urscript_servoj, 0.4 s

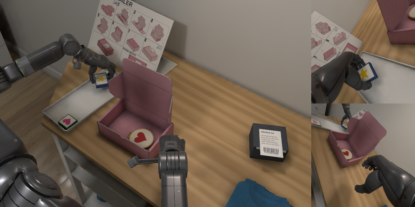R joints 34 75 -44 123 73 -42 1, 409 -242 151, 13 11 -99, 73 66 17, 67, tips 15 6 125, 21 88 125, 4 88 125, -13 89 122, -27 89 109. L joints 40 35 -31 78 57 -64 -19, 572 262 55, 0 0 -100, -83 56 0, 55, tips 15 -5 125, 21 -76 125, 4 -73 126, -12 -74 122, -28 -105 102. Torso joints 333. Base. Camera -38 -626 1047, 49 46 -74, 68 -73 -1
servoj([0.5984, 1.3030, -0.7740, 2.1450, 1.2689, -0.7298, 0.0254]) # right
rq_move(77) # right
set_thumb([0.015, 0.006, 0.125]) # right
set_index([0.021, 0.088, 0.125]) # right
set_middle([0.004, 0.088, 0.125]) # right
set_ring([-0.013, 0.089, 0.122]) # right
set_little([-0.027, 0.089, 0.109]) # right
servoj([0.7004, 0.6192, -0.5372, 1.3542, 1.0026, -1.1238, -0.3354]) # left
rq_move(110) # left
set_thumb([0.015, -0.005, 0.125]) # left
set_index([0.021, -0.076, 0.125]) # left
set_middle([0.004, -0.073, 0.126]) # left
set_ring([-0.012, -0.074, 0.122]) # left
set_little([-0.028, -0.105, 0.102]) # left
set_torso([0.333])
set_base([0.000, 0.000, 0.0000])

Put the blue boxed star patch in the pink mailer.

rq_move(76) # right
set_little([-0.028, 0.090, 0.109]) # right
servoj([0.5548, 0.7055, -0.5143, 1.8044, 0.8151, -1.2539, 0.1080]) # left
rq_move(161) # left
set_thumb([0.015, -0.021, 0.124]) # left
set_index([0.021, -0.067, 0.124]) # left
set_middle([0.004, -0.068, 0.124]) # left
set_ring([-0.012, -0.071, 0.122]) # left
set_little([-0.028, -0.104, 0.103]) # left
set_base([0.000, 0.000, -0.0001])
